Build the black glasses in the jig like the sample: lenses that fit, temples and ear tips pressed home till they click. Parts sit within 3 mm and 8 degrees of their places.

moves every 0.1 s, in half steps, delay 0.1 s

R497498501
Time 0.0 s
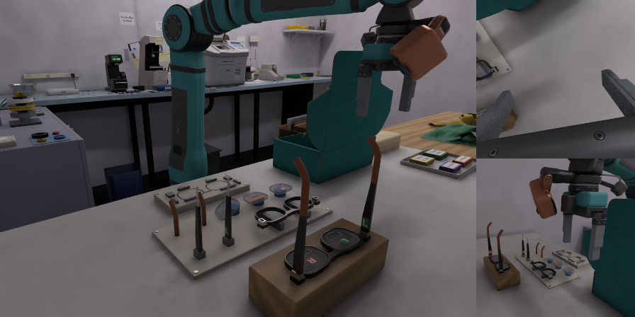C519 R578526405500600500590500543110

E510499
E535498
E569496
E599494
E614493
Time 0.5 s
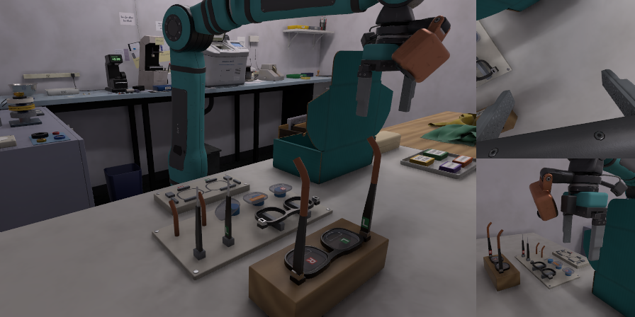C519 R578526405500600500590500543110

E610494
E587495
hold
hold
hold
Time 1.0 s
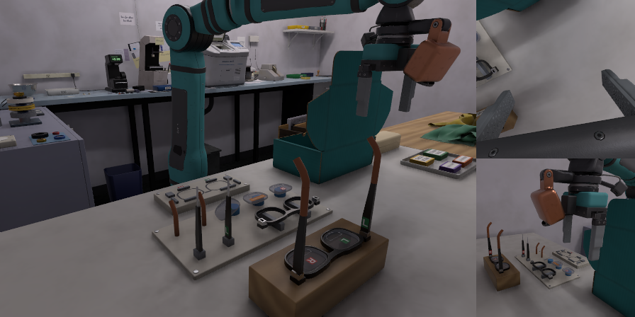C519 R578526405500600500590500543110

hold
hold
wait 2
R487498485498500499500
R472500467496498498500
R450502437495498496500
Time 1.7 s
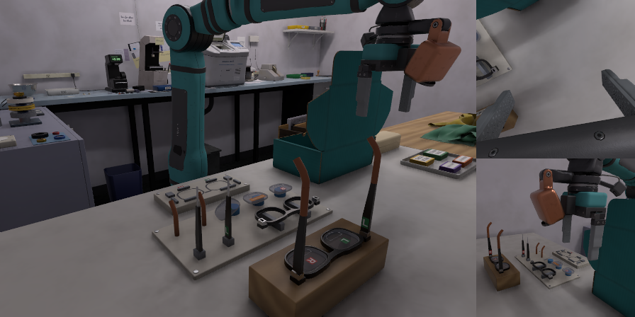C519 R577526404500600500590500543110

R433504413494498495500
R422506396492498494500
R415508387489496495500
R409512389487496494500
R403516394484494492500
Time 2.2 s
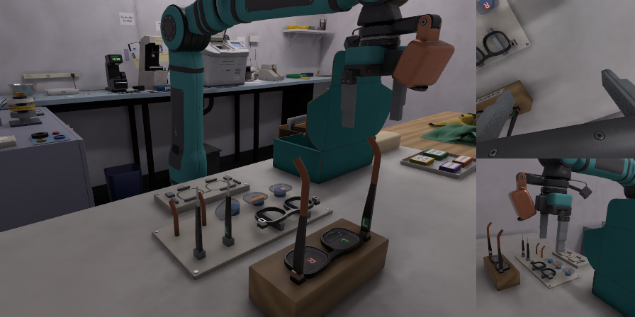C519 R563528385504600495589499545110

R394524413479492487500
R384534436472490484460
R383550465466488480460
R387564490460486478460
R403582512458484476460
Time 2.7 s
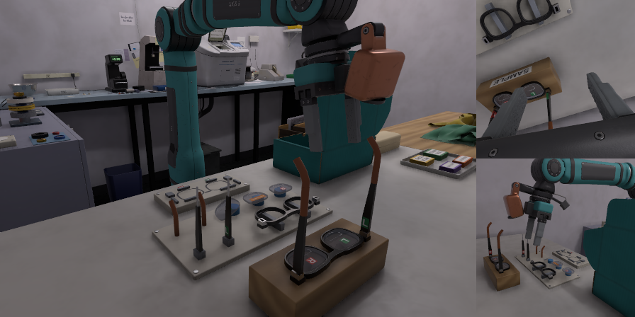C519 R542535370515597480586497551070

R421596530458484477463
R442602539460486477500
R456598543465488481500
R469580537472490485500
R480558527481494489500
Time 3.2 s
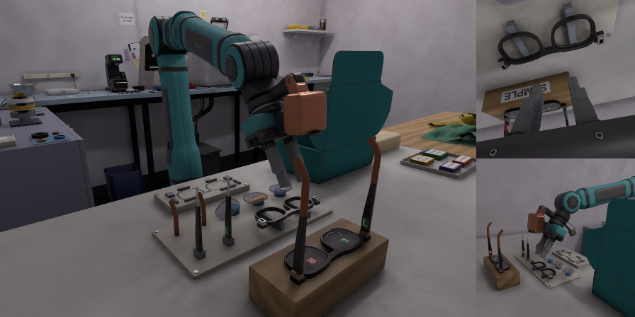C519 R528554376533584457580499560032

R488532516
R494514508495498496500
hold
hold
hold
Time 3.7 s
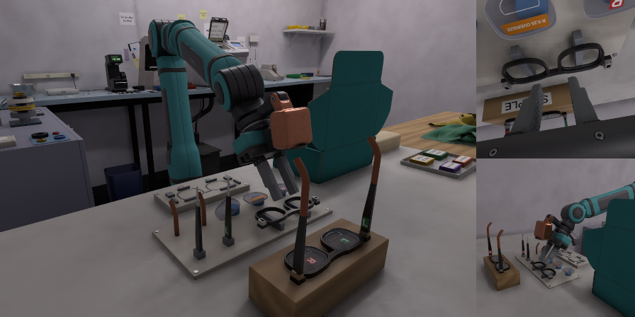C519 R526560378538580453579500562032

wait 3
R499496504
hold
R499496504
hold
hold
R502512497
R506526492499502502500
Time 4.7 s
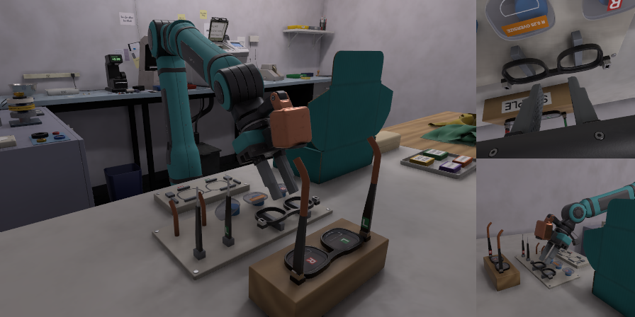C519 R526560378538580453579500562032

R506538492
R504536495
R501526498
hold
hold
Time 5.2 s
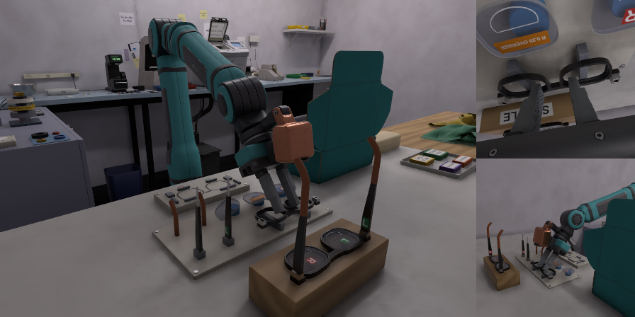C519 R527566377537580452579500561032

hold
R500498503500500500486
hold
hold
hold
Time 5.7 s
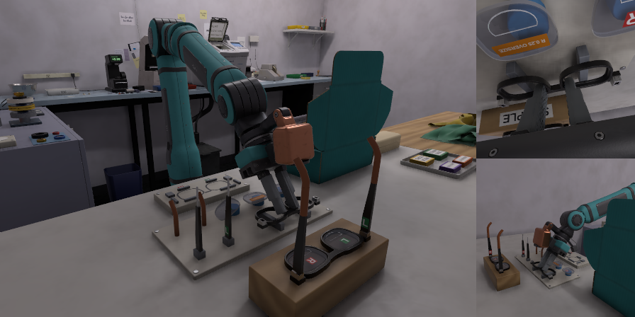C519 R527567377537580452579500561023

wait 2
R498482503
R491468505
R466464524
R437472545
R411484563
R399490571
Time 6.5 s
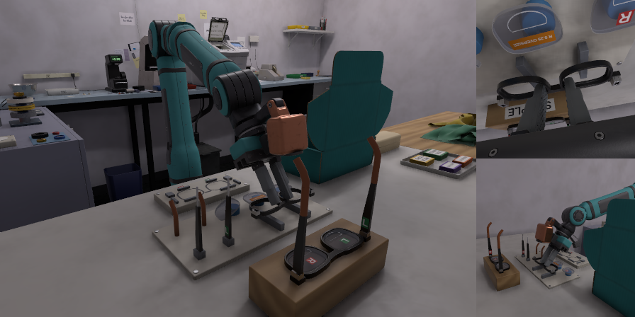C519 R523562380537580452579500561023

R395496573
R394498575
R394498575
R395498573
R403500569
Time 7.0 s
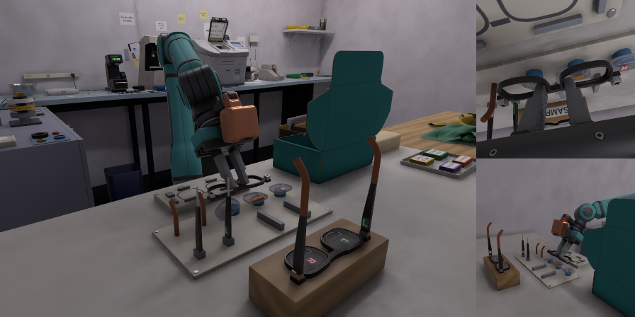C519 R502561394537579452579500561023

R416504559
R441514540
R466522521
R485520509
hold
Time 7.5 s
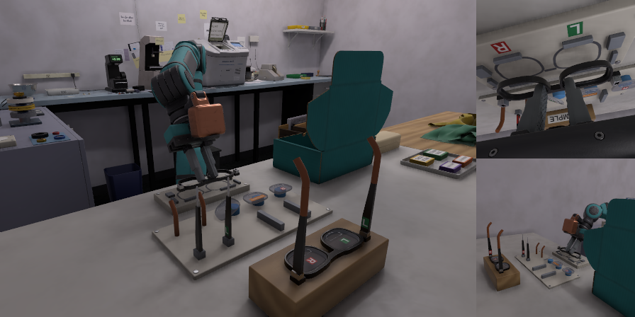C519 R487563405537579452579500561023

hold
hold
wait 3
R498500496
hold
hold
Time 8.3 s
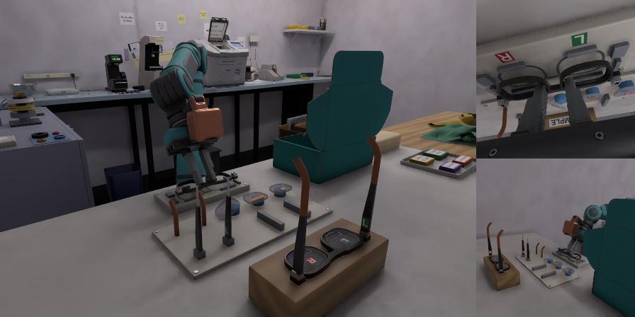C519 R486565406537580452579501561023

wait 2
R500504500
R500512500
R500516500
R500516500
R500512500
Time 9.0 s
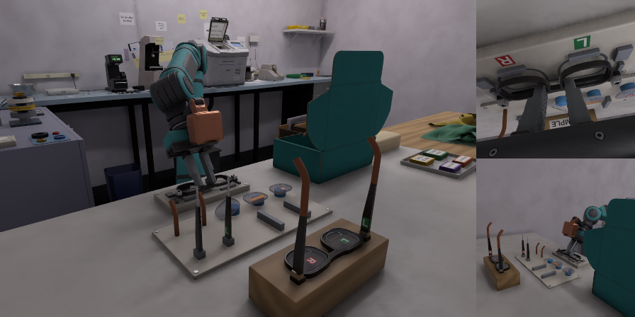C519 R486566405537580452579500561023

R499506502498500499510
R499502502498500499508
hold
hold
hold
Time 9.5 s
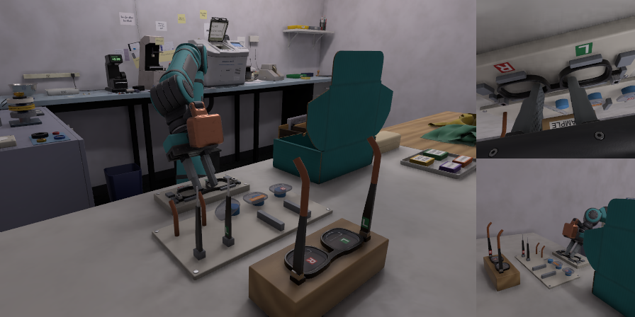C519 R486568405537579451579500561031

hold
R498484499502500501500
R500468497503504500500
R503460490507514500500
R507462485510528500500
R508470479514538501500
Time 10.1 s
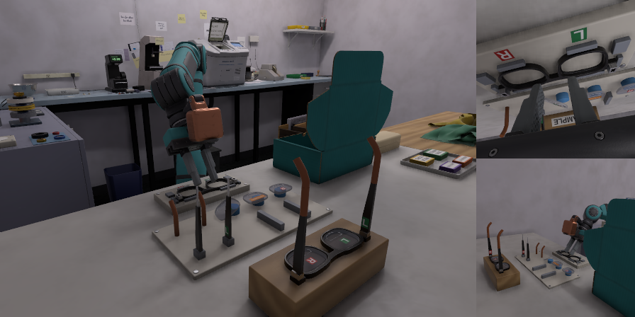C519 R486564405535580452582499558031

R509476475514542500500
R511480474516544500500
R511484474516544499500
R510488476515544500500
R511492476515544499514
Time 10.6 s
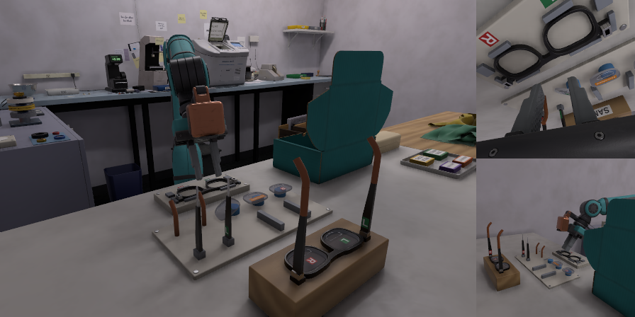C519 R488559400520586453595494531031

R511494476516544501500
R511498476516546500500
R512498476516546500500
R510500475516544499500
R510498474516544500500
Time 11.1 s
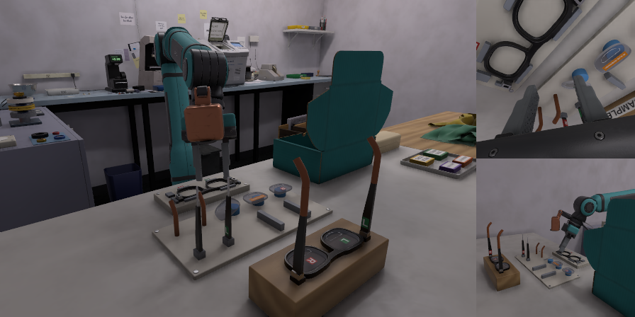C519 R491559395506591459600493499045

R511500475516544499500
R512498477516544500500
R510500478518544501500
R511500477516544500500
R509502476517544501500
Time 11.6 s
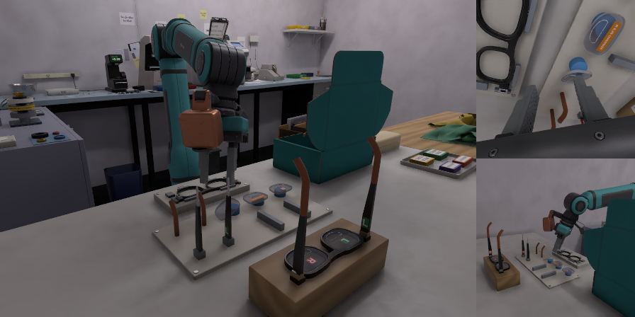C519 R493559390495595470594495467045

R510504477517544500500
R510508478518544501500
R510512476516546500500
R511514476516544499500
R511514477514542499500
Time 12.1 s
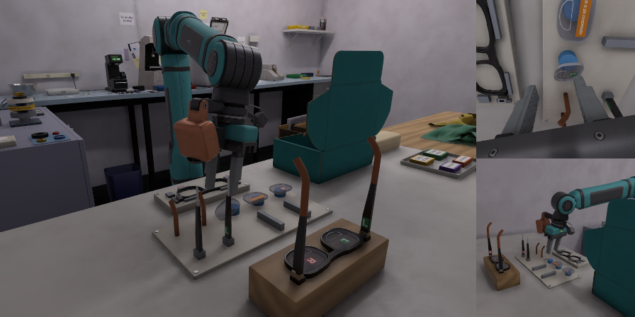C519 R495561384488598484579500439045

R509514482516538500500
R506510486511530500500
R504506490508520500500
hold
R501500498
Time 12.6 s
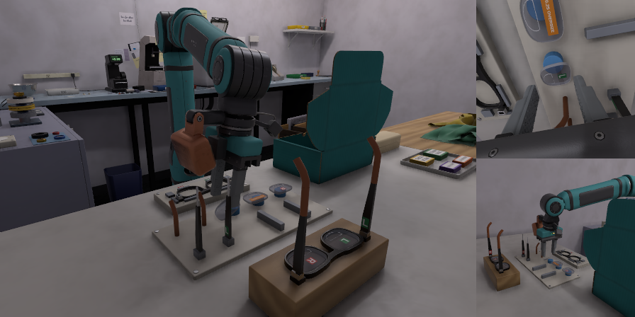C519 R497563381486599496563506423045

R500500500500502500500
hold
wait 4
R500496503
hold
hold
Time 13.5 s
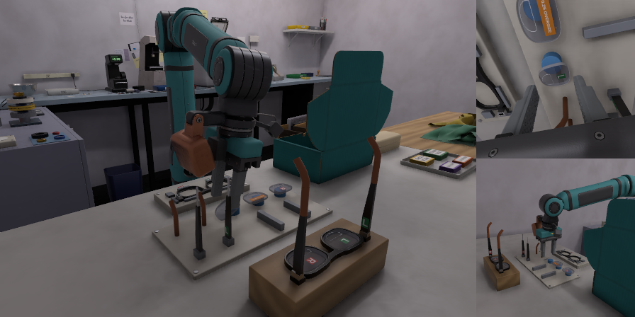C519 R497563381486599497562506422045

hold
R500506503502500501500
R500516503
R499522502
R499522502502500501500
hold
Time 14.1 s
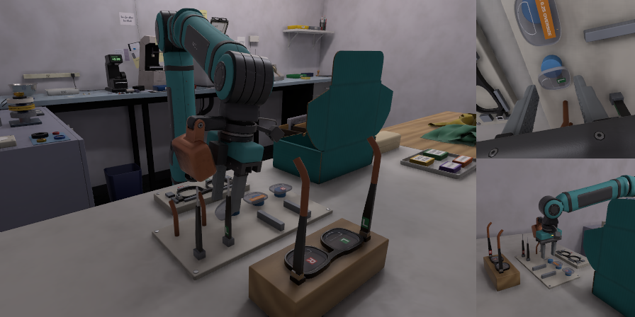C519 R497566381485599497562507422045

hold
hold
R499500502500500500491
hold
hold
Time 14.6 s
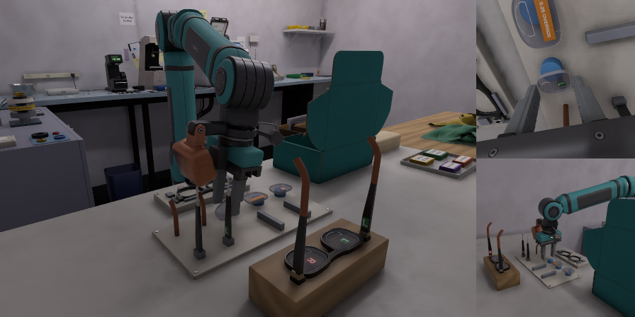C519 R497567381485599498562508422039

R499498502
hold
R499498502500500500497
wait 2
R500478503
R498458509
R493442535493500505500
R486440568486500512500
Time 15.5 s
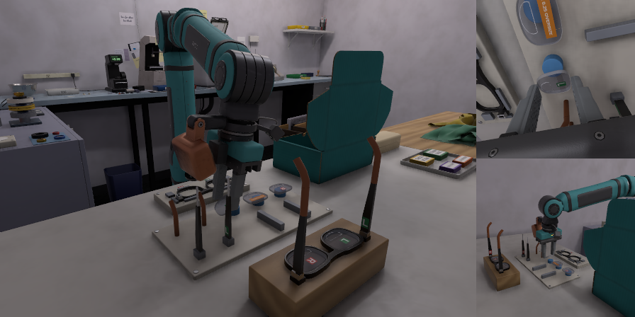C519 R497564381485599498562508422039

R480456602477500520500
R477474619472500526500
R477496617468500531507
R480508604467500533500
R483516583467500533500
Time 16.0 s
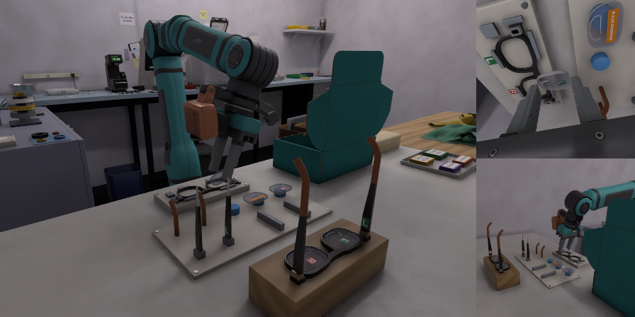C519 R493557402469593481561504421039

R487520563470498530500
R490524543476498522500
R495526526485498513500
R497518513492500507500
hold
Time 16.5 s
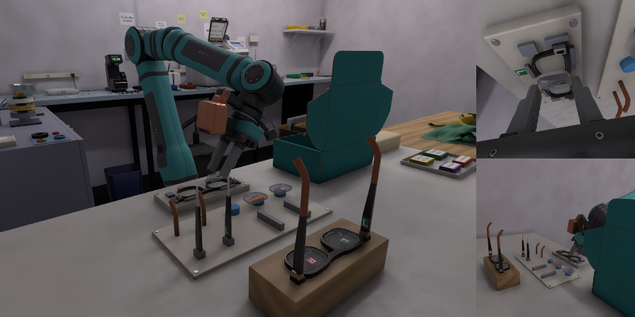C519 R491562412454582465562500421039

hold
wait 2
R500500503499502502500
R502502501496502505500
R502504501497502508500
R502504501496504509500
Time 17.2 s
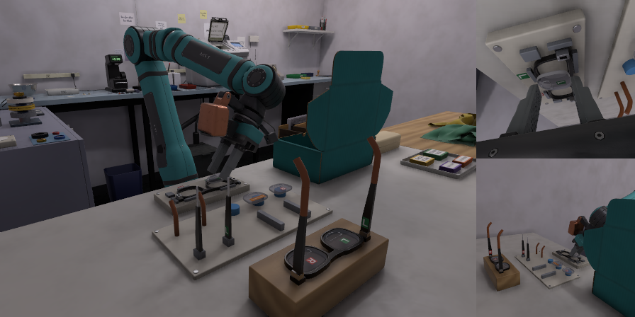C519 R491563413453580464561500421039

R500504503496504509500
R500504503496504509500
R500508503497504508500
R500512503
R500510503
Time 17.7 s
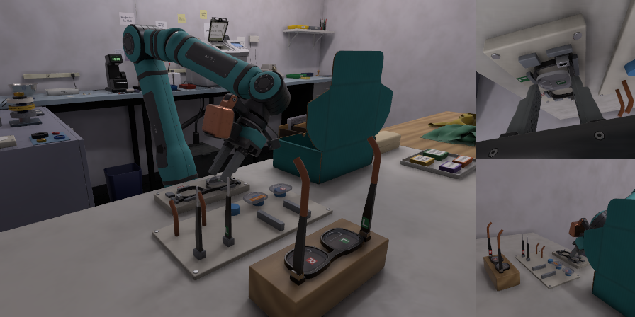C519 R491565413447576463559502419039

R499506502499500502510
R499500502500500500503
hold
R499500502500500500500
hold
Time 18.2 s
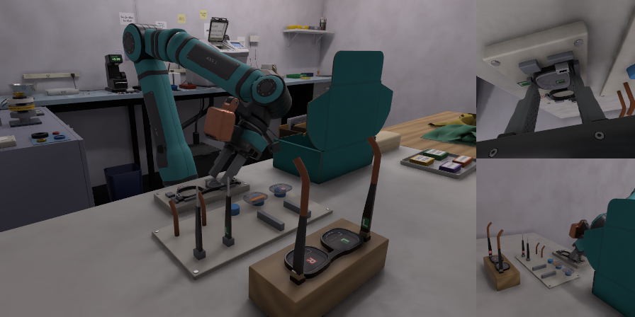C519 R492566413446575463558502419042

R499492502
R499486502
hold
hold
hold
R500496500500500500471
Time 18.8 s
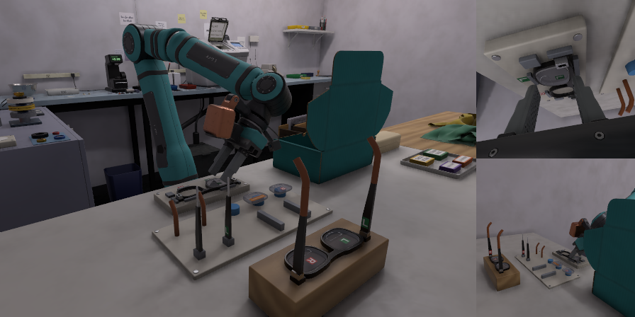C519 R491564413446575463558502419042

R500498500
hold
hold
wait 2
R493504500
R488512496
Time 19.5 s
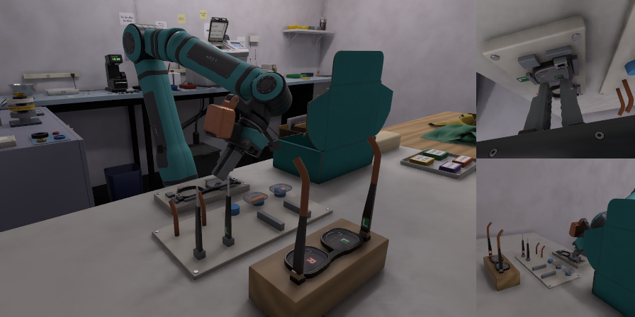C519 R492564413446575463558502419013

R486520495
R491524496
R492528497
R492534497
R492534497
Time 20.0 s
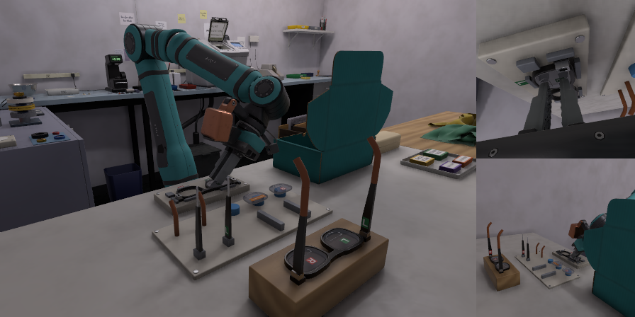C519 R490566412446575462558501419013

hold
hold
R494514498
R497496498504498498500
R507476497504488498500
R518460496504476498500
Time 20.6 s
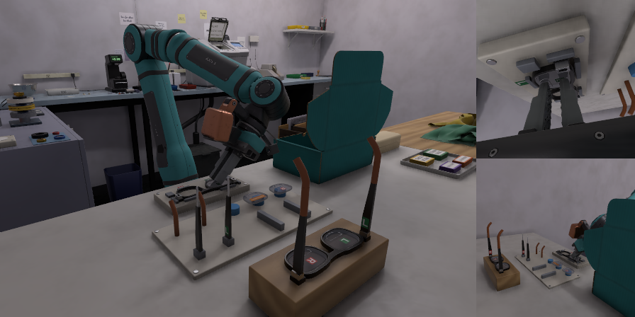C519 R490566412445574462558501419013

R531454495504464498500
R538462494504456498500
R541474493501452499500
R542482492501450499500
R543488489502450499500
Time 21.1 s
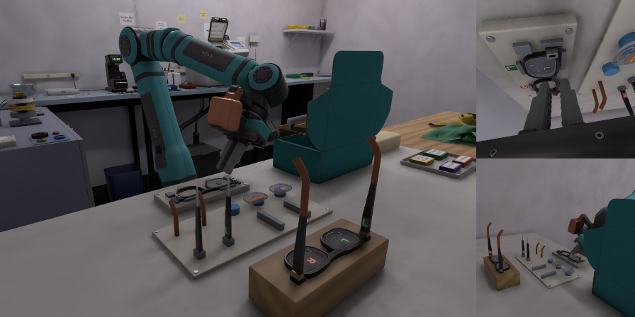C519 R496560411456576452576503435013

R543496491502450499540
R543502489503448498540
R543506490503448496538
R542506490501448497500
R542506491501450497500
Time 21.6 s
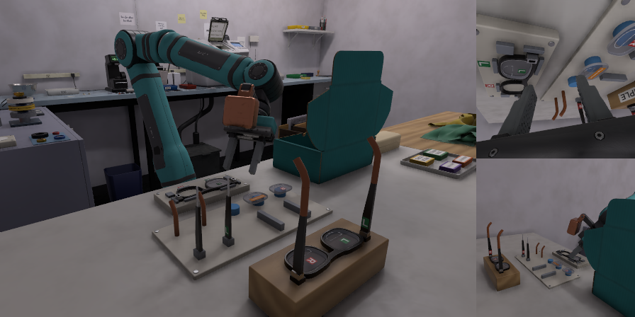C519 R505559408476578442594503466057

R543508492501450498500
R543508491502450498500
R543508490502450498500
R541508489502450498500
R542506490502448498500
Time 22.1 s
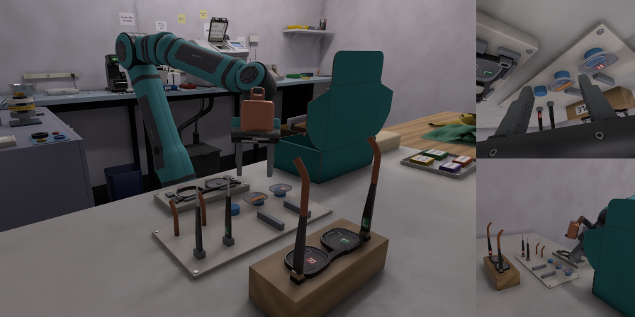C519 R513561406499579438600503501056

R543504489502448498500
R542502490502448498500
R543500490502450499500
R541498490503452499500
R536498490501456498500
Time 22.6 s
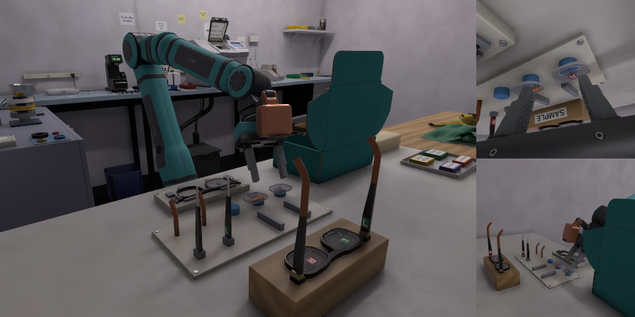C519 R522562404521580444593502537056

R529496494501464498500
R521496495501474498500
hold
R506498499
hold
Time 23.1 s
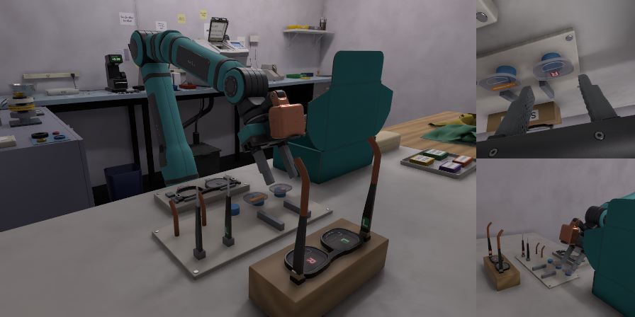C519 R528562402534580451582500557056

hold
hold
R499508502500498500500
R499518502
R499524502
R500522500
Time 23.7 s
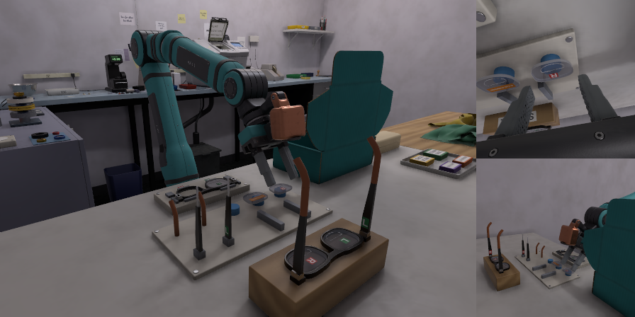C519 R528563402535580452581500559056

R500516500
hold
hold
hold
R499498502500500500491
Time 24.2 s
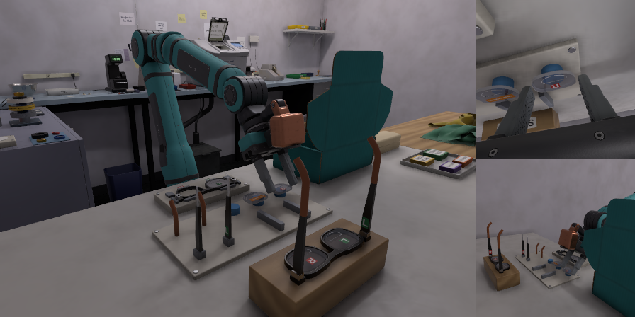C519 R528567402535580452581500559056

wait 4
R499498502500500500497
R499498502500500500497
R500498503500500500497
R500498503500500500497
R500498500498500499497
R500498500498500499497
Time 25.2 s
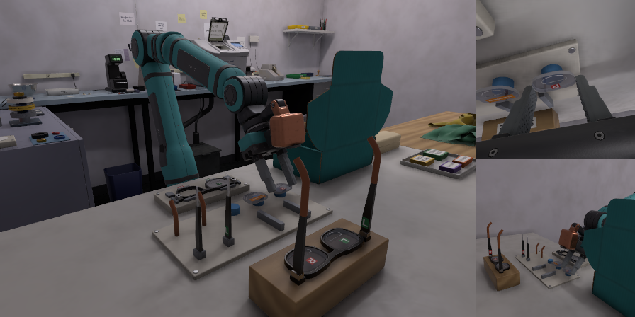C519 R528567402535580452581500559050

R499498502500500500497
R499498502500500500497
R499496502500500500497
R493484500500500500497
R480470500500500500497
R444470499
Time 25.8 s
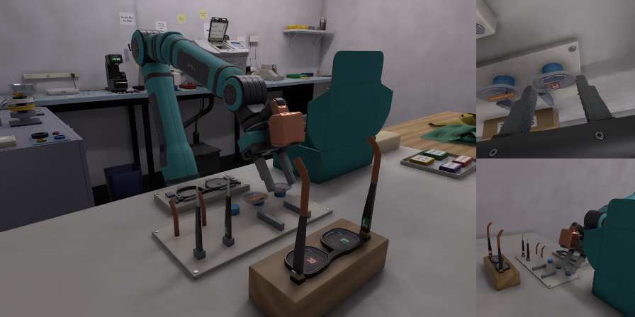C519 R527565402535580452581500559050

R407480499
R384488497
R376494497
R379494496
R381496497499500502500
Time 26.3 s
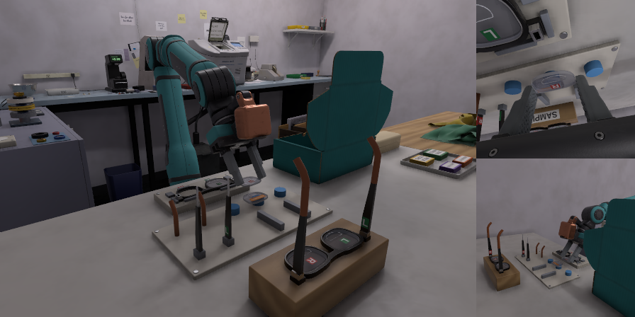C519 R508562401536580452581499559050

R384496497
R386498496
R389498496
R408502497499500502497
R432510497499500502497
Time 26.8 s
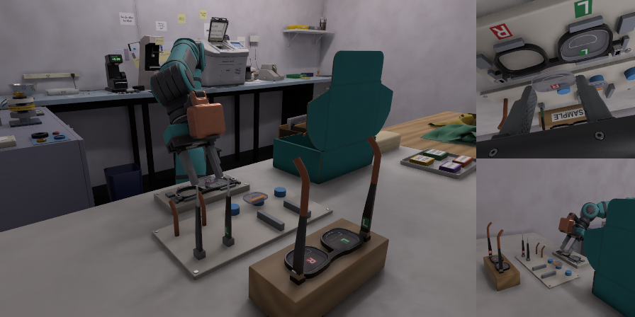C519 R485561401536580451580500559050

R461514499500500500497
R481510499502500501497
R493504500502502501497
R497500500502502501497
hold
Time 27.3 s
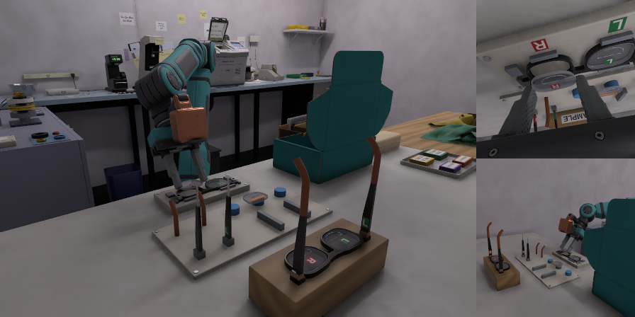C519 R479563400536580452581500559050

R500498500500500500500
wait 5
R498500499
hold
hold
hold
R497504500500498500500
R496510499
